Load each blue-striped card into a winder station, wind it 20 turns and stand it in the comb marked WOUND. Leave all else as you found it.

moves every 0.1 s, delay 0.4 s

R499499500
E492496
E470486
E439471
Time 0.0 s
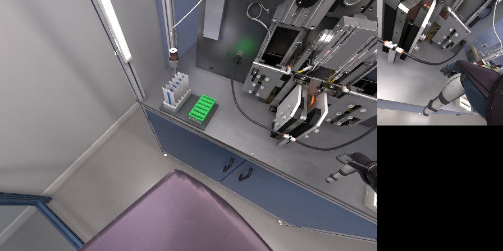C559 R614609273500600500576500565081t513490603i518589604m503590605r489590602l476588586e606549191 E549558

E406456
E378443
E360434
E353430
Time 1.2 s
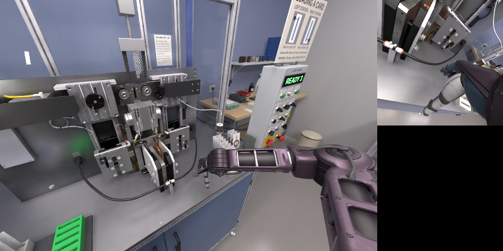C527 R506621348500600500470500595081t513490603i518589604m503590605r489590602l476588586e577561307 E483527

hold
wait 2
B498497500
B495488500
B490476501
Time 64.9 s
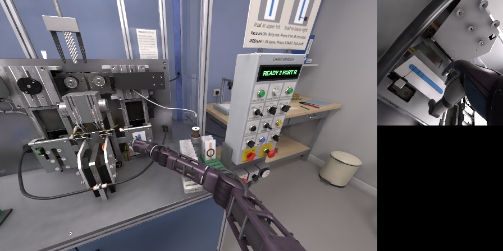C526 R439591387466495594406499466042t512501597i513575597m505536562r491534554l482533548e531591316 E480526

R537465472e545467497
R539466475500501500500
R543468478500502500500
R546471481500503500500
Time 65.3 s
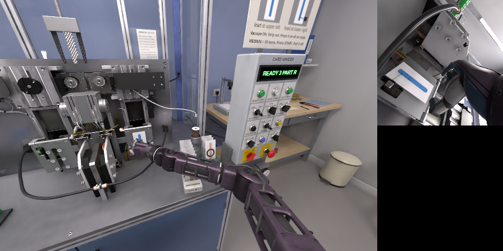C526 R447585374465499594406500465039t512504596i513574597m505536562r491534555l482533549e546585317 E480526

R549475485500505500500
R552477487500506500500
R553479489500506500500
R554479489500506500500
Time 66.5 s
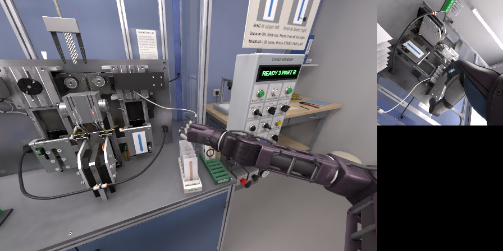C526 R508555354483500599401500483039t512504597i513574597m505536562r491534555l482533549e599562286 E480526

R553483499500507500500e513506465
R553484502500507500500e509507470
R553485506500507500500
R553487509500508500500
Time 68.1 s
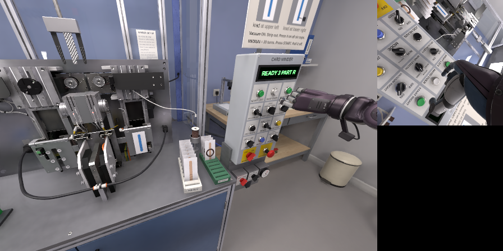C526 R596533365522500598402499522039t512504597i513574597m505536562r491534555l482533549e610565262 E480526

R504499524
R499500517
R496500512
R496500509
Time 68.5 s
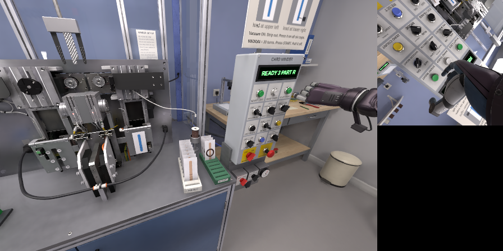C526 R609530374527500596404500527039t512504596i513574597m505536562r491534555l482533549e607562272 E480526

R496499506
Ri500501500
hold
R498500501
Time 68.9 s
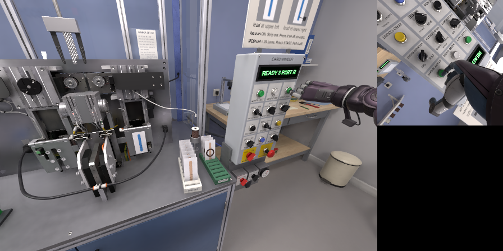C526 R610530380528500596404500528039t512504597i513574597m505536562r491534555l482533549e605560277 E480526

Ri499502501
R498500500t500502497i499500498l501499501
R500500493t500506500i500495500
R502500483t501514499i501487498m500500498r500500498l500500499
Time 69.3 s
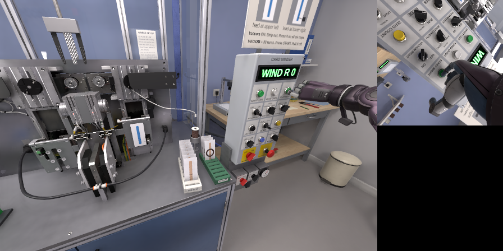C526 R609530381528500596404500528038t512504597i513573597m505536562r491534555l482533549e604560278 E480526

R496499471t502520497i503480495m500500497l500500498
R485499464500499500500t501515497i502485495r500500497l501500498
R468499466500497500500t500492497i499508497m500500502r500500501l500500501e510512471
R455500474500494500500t499483501i498518503
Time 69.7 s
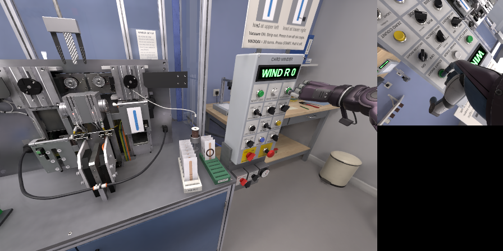C526 R610530379528500596404500528033t512508595i513570596m505536562r491534555l482533550e606561274 E480526

R446501480500492500500t499485501i498516503
R443502483500492500500r500500501
R441501482500491500500
R441501482500491500500
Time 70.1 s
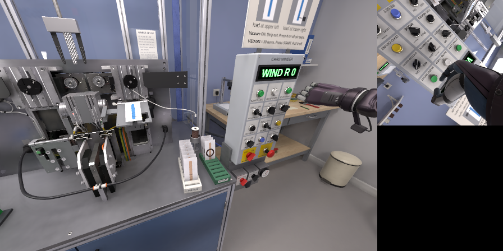C526 R602530367526500596404500526019t513517593i514561592m505536561r491534554l482533549e609564264 E480526

R442501483500491500500
R442502484500491500500
R442502484500491500500
R441505485499492500500
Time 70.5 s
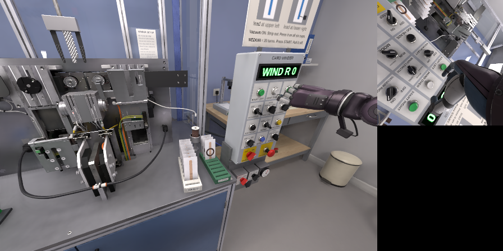C526 R580530360516500599401500516035t513507594i513572595m505536562r491534555l482533550e611564260 E480526

R442507487500492500500
R443510490500492500500
R444514494500492500500
R444517496500493500500
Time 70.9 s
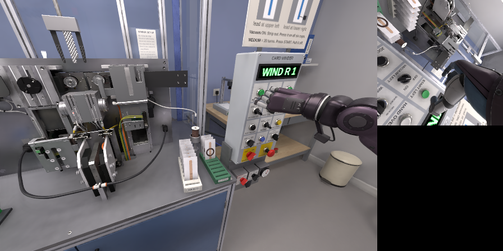C526 R557531353504500600400500504035t513507594i513572595m505536562r491534555l482533550e610562262 E480526

R445521499500493500500e488496530
R445524501500493500500e484496532
R445525503500493500500
R445526503500493500500
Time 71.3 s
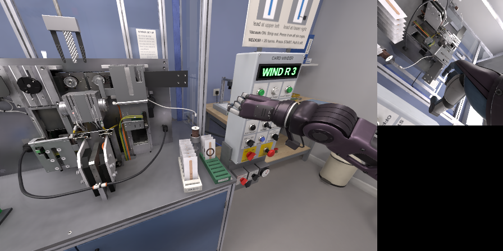C526 R535536350494500600400500494035t513506594i513572595m505536562r491534555l482533550e607561272 E480526

R446526504500494500500
R447526504500494500500
R447526503500494500500
R446526503500494500500e466504534
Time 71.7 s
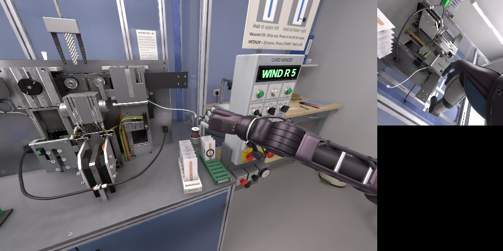C526 R513547350485500599401500485035t513506594i513572595m505536562r491534555l482533550e599562287 E480526

R447526503500494500500
R447525503501493499500
R448526503500493500500
R450524503500494500500
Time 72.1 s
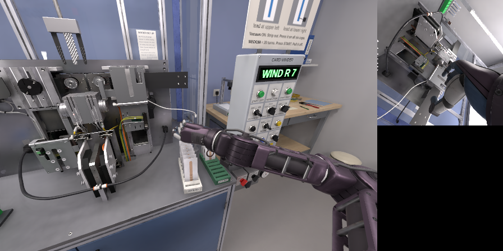C526 R492557352477500597403499477035t513506594i513572595m505536562r491534555l482533550e586567302 E480526

R459520502500495500500
R470514501
R484507500500498500500
hold
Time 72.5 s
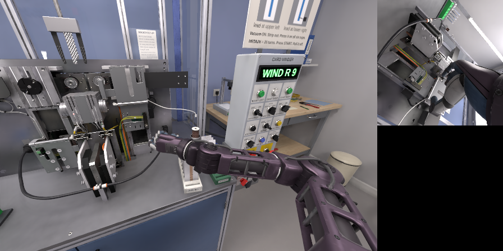C526 R471567353469500595405500469035t513506594i513572595m505536562r491534555l482533550e570573312 E480526

hold
hold
hold
hold
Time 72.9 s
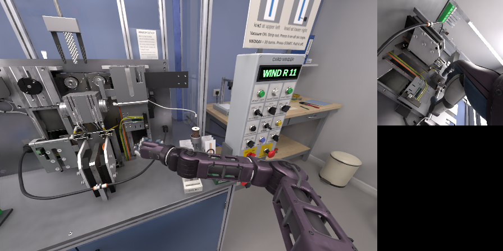C526 R461572354465500594406500465035t513506594i513572595m505536562r491534555l482533550e563576315 E480526

hold
hold
hold
hold
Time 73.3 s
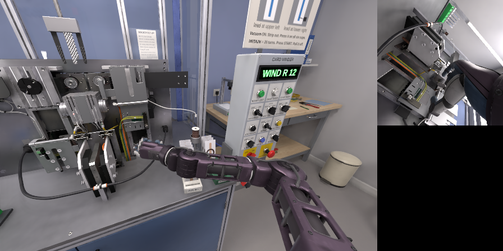C526 R460572354465500593407500465035t513506594i513572595m505536562r491534555l482533550e563576315 E480526

hold
hold
hold
hold
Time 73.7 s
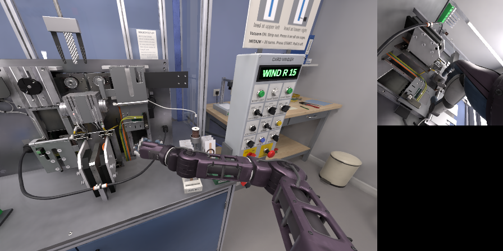C526 R460572354465500593407500465035t513506594i513572595m505536562r491534555l482533550e563576315 E480526

hold
R499500498
hold
hold
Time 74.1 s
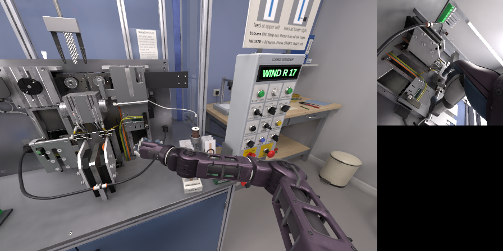C526 R460572354465500593407500465035t513506594i513572595m505536562r491534555l482533550e563576315 E480526

hold
hold
hold
hold
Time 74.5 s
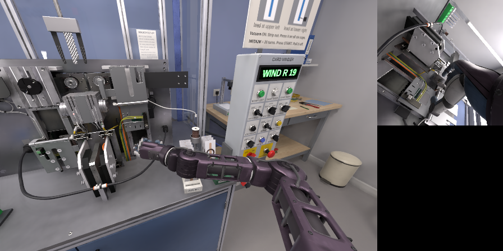C526 R460573354465500593407500465035t513506594i513572595m505536562r491534555l482533550e563576315 E480526

hold
hold
hold
hold
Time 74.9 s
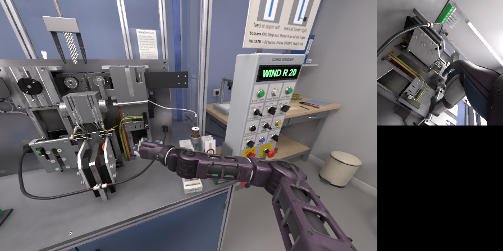C526 R460573354465500593407500465035t513506594i513572595m505536562r491534555l482533550e563576315 E480526

hold
hold
hold
hold
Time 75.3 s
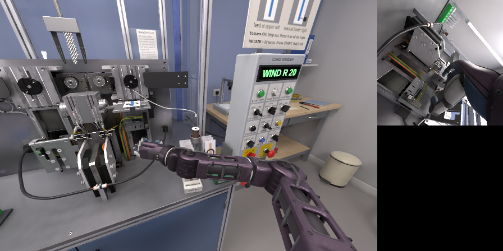C526 R460573354465500593407500465035t513506594i513572595m505536562r491534555l482533550e563576315 E480526

hold
hold
hold
hold
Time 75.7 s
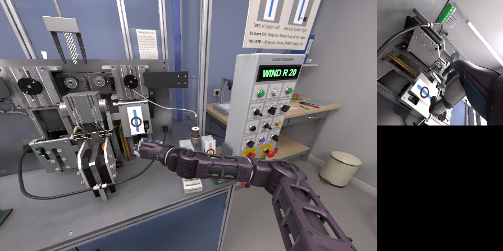C526 R460573354465500593407500465035t513506594i513572595m505536562r491534555l482533550e563576315 E480526

hold
hold
hold
hold
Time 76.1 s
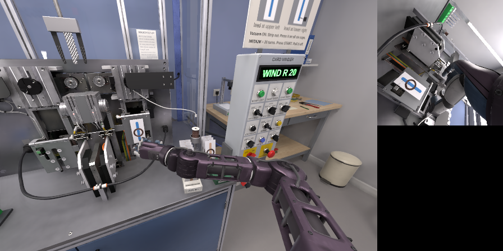C526 R460573354465500593407500465035t513506594i513572595m505536562r491534555l482533550e563576315 E480526

hold
hold
hold
hold
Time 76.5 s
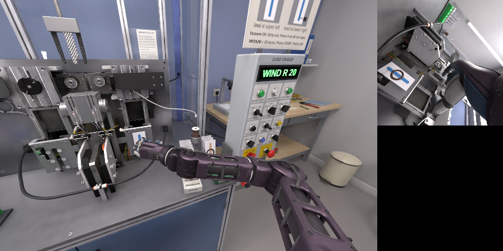C526 R460573354465500593407500465035t513506594i513572595m505536562r491534555l482533550e563576315 E480526

R493504507
R487509516
R479515526
R474519532
R471521536
R472520536
R477516532
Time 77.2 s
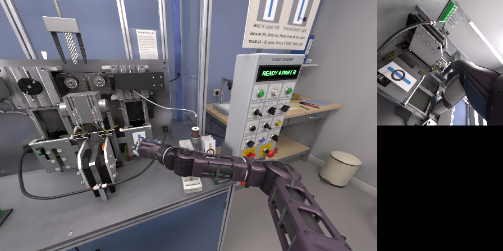C526 R457575359465500594406500465035t513506594i513572595m505536562r491534555l482533550e561577316 E480526

R482511527
R486507525
R489505524
R490503522
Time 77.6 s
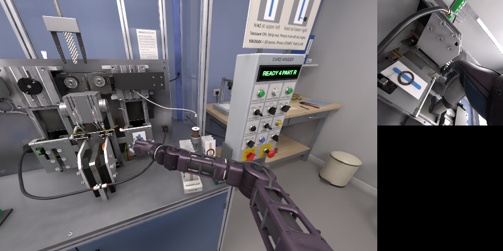C526 R446584375465500593407500465035t513506594i513572595m505536562r491534555l482533550e545583318 E480526

R492503519
R494502511
R498500503
hold
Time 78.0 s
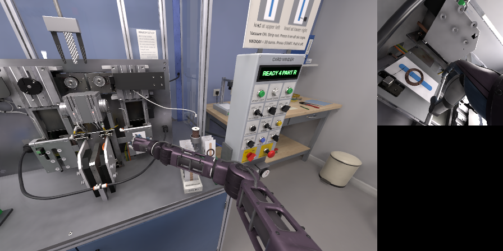C526 R441586385464500593407500464035t513506594i513572595m505536562r491534555l482533550e536583319 E480526

hold
hold
hold
hold
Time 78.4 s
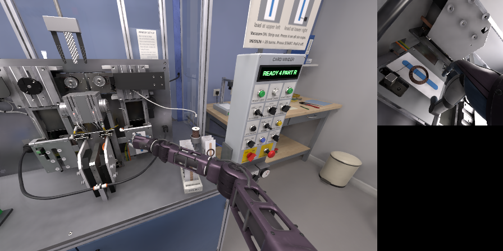C526 R440587388464500593407500464035t513506594i513572595m505536562r491534555l482533550e532583319 E480526

R496500503
R494500507
R494500507
R496499505
R497499504501500501500
R498499504
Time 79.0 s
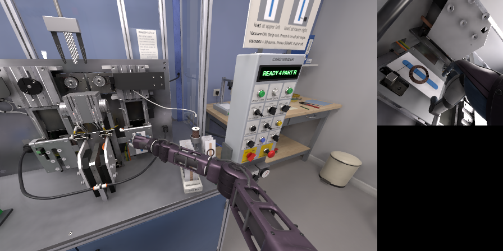C526 R439587389465500593407500465035t513506594i513572595m505536562r491534555l482533550e532583319 E480526

R498500502
R499499501
hold
hold
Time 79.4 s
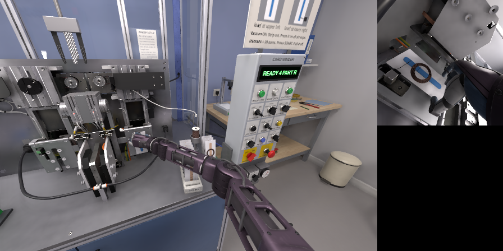C526 R437587392464500593407499464035t513506594i513572595m505536562r491534555l482533550e527583318 E480526

hold
Rt500503500i500496500
Rt500506500i501493499m500500498r500500498l501500498
Rt500507500i501492499m500500497
Rt501505500i501495500r500500497
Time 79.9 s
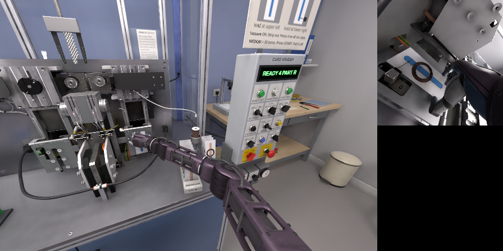C526 R437587393465499593407499464036t513506594i512573595m505536562r491534555l482533550e526583318 E480526

Rt500505500m500500497l500500498
Rt500504500r500500498
Ri500496500m500500497r500500498l500500498
hold
R499500500500501499500
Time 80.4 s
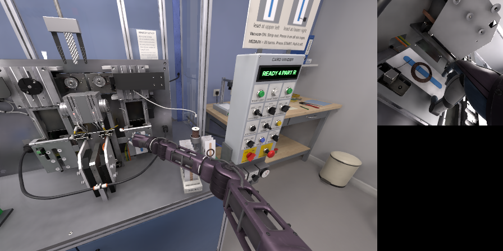C526 R437587392464499593407499464033t513508594i513571594m505537558r492534552l482533547e527583319 E480526

R499500499500502500500m500501499r500501498l500501499
R500500498500503500500
R500500498500504500500
R500500499500504500500t500504500i500496500m500500499r500501499l500501499
R500500498500504500500i501496499m500500498r500501499
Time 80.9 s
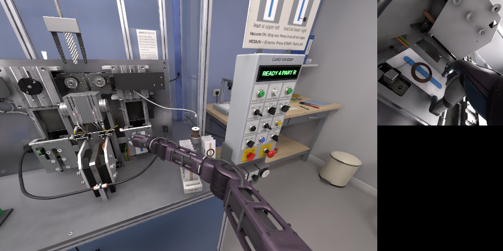C526 R437587392465499594406499465033t512508594i513570594m505537556r492534550l482533545e527583319 E480526

R500499498500503500500r500501498l500501499
R499499498500503500500m500500498l500500499
R499499497
R499499496
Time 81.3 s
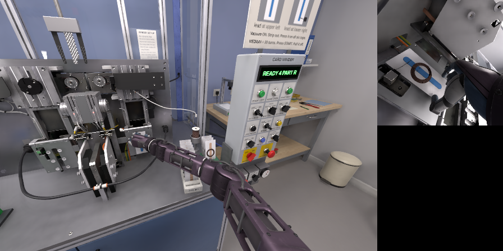C526 R438587392470500595405499470031t512510594i512569594m505537555r492535549l482535544e527584318 E480526

R501499496
R501499495500498500500
R501500494500496500500
R502499495500495499500
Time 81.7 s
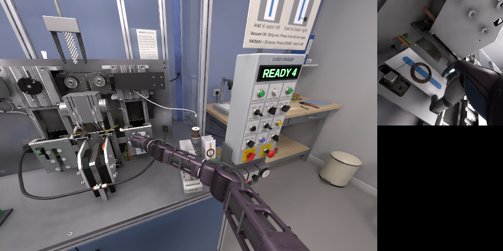C526 R438587391473500596404499473031t512510594i513569594m505537553r492536547l481535543e527585318 E480526

R502499495500496499500
R502498493500496500500
R504497487
R507494479500498500500
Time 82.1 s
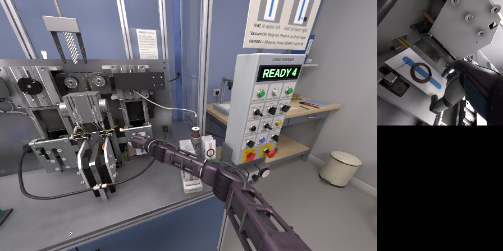C526 R438587390469500595405499469031t512510594i513569594m505537553r492536547l481535543e529585318 E480526

R515488468
R522482461
R531477459
R536475461e549480495
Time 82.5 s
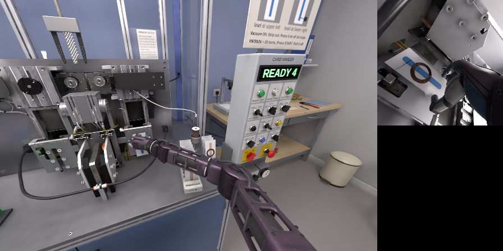C526 R440586385465500594406499465031t512510594i513569594m505537553r492536547l481535543e535584318 E480526

R541479462
R543484463
R545492464
R543497466
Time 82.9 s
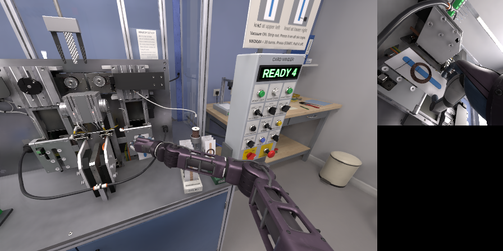C526 R452578370465500594406499465031t512510594i513569594m505537553r492536547l481535543e552579318 E480526

R535500471
R525500479
R513499489
hold
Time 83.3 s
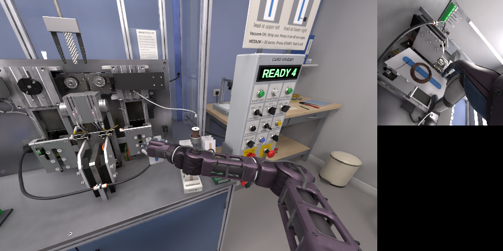C526 R467574357465500594406499465031t512510594i513569594m505537553r492536547l481535543e567576313 E480526

hold
hold
R499500499
hold
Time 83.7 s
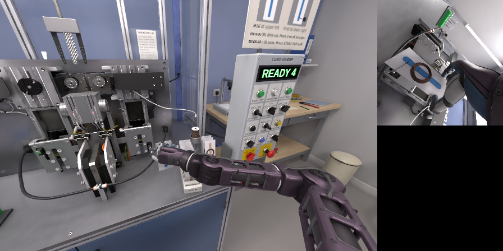C526 R476574350465500594406499465031t512510594i513569594m505537553r492536547l481535543e578576307 E480526

B500503500
B499510500
B499517500
B499524500
B498531501
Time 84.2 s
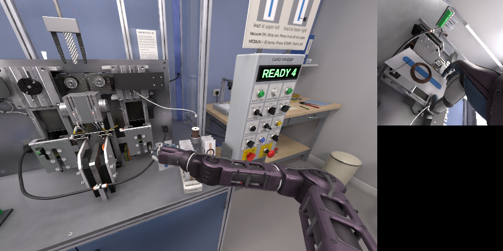C526 R476575350465500594406499465031t512510594i513569594m505537553r492536547l481535543e578576307 E480526

B498538501
B498543500
B497548500
B496553501
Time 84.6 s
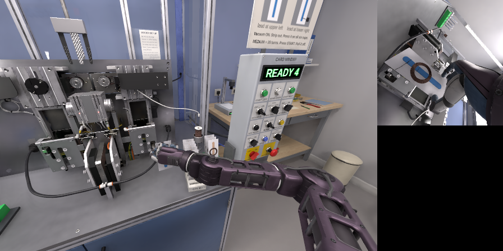C526 R476575350464500593407499464031t512510594i513569594m505537553r492536547l481535543e576576306 E480526

B497558501
B497561500
R499500499500500499500 B496564500
B496568501
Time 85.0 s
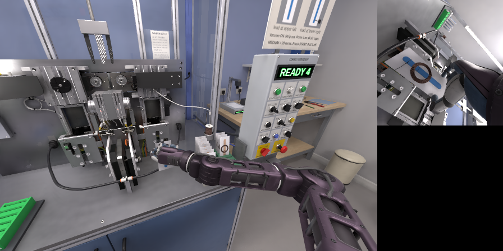C526 R476575350465500593407499465031t512510594i513569594m505537553r492536547l481535543e575576305 E480526

B496569501
B496570500
B496572500
R498499499 B496571501
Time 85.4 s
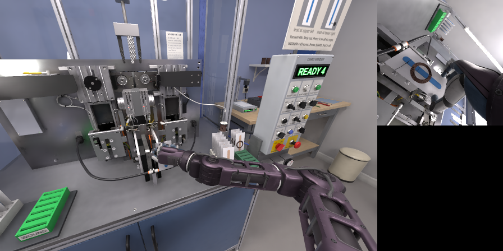C526 R476575350465500593407500465031t512510594i513569594m505537553r492536547l481535543e574575305 E480526

B496571501
B496569501
B496567501
B496563501
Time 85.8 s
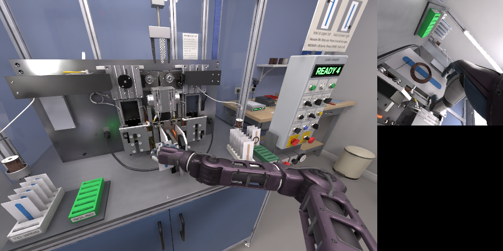C526 R476575350465500594406500465031t512510594i513569594m505537553r492536547l481535543e575576305 E480526

B496559500
B497556500
B497551500
B497546501
